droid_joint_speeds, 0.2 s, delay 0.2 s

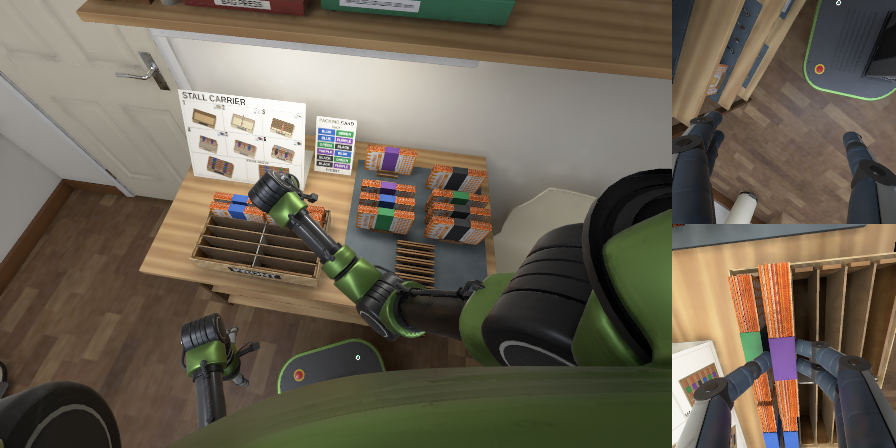R joints -32 14 92 -34 -82 -127, 549 -5 145, 2 -1 -100, -91 41 -2, 20, tips 0 -19 145, 12 18 146, -12 18 147. L joints 6 -30 110 0 -110 0, 223 236 -14, 17 2 -98, -98 -10 -17, 126, tips 0 75 145, 12 -74 147, -12 -74 147. Torso joints 718. Base. Head -15 62. Camera 94 -16 904, 45 -12 -88, -26 -97 0

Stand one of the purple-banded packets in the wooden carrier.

[0.00, 0.00, -0.05, -0.01, 0.04, 0.03, 0.96, 0.000, 0.000, 0.000, 0.000, 0.000, 0.000, 0.000, 0.000, 0.000, 0.00, 0.00, 0.00, 0.00, 0.00, 0.00, 0.00, 0.000, 0.000, 0.000, 0.000, 0.000, 0.000, 0.000, 0.000, 0.000, 0.000, 0.000, 0.000, 0.00, 0.00, 0.00]
